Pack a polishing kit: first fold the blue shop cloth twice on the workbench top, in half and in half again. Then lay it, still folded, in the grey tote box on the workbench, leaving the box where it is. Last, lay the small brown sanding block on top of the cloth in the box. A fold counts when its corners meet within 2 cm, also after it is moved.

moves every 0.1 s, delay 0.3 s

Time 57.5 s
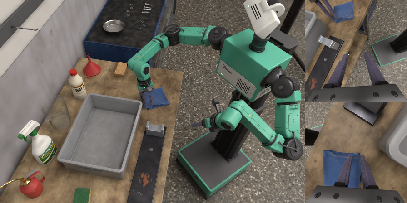C550 R500769467517597483405511471022e532702536 L557740416468583546593518533046e642724377

R501510500500500500500
R500507501
R500504500
R501501500
hold
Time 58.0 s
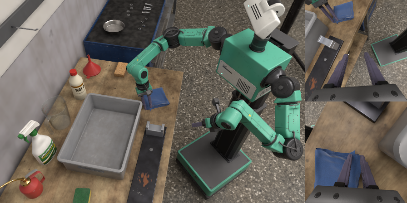C550 R499776467518597482406512468022e532705534 L557740416468583546593518533046e642724377

hold
R501501500501500498500
R501502500501499496493
R502502501501499496500
hold
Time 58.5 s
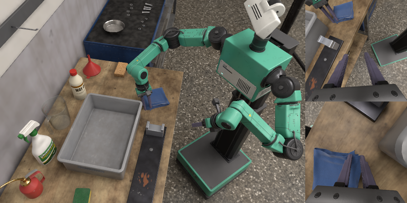C550 R499776467518597482406511468022e532705534 L557740416468583546593518533046e642724377

R503502501501500501500
R505501501500501503492
R505501502499501506492
R505501502498502507500
R504500502498502507495
